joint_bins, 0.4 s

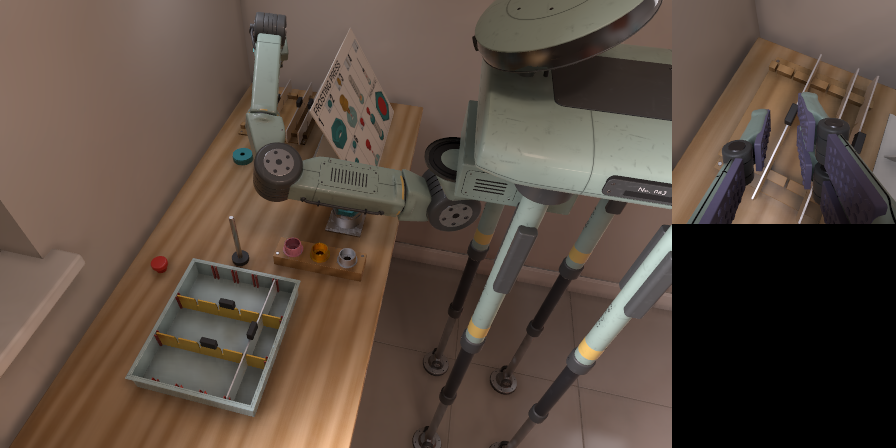R joints -19 99 69 93 88 68 -12, 750 -387 214, 29 -62 -73, -91 -42 0, 20. Torso joints 601. Base. Camera 289 761 910, 16 -65 -74, -97 -24 0

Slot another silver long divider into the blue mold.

165 106 132 73 105 130 219 43 128 128 128 128
